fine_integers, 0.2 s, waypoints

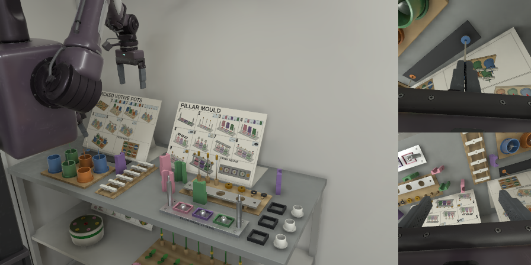R 472 86 421, 0 0 -100, 0 100 0, 110. L 493 519 103, 26 -17 -95, 55 83 0, 2. Base. Camera -325 -970 729, 69 63 -37, 67 -75 -3
47197,8571,42074,12,-31393,48,11000,49259,51939,10258,8174,27212,-1278,180,0,0,0

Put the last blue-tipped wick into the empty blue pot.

47134,8516,42111,20,-31411,23,11000,49136,51902,14091,8120,27259,-1250,0,-10,56,0
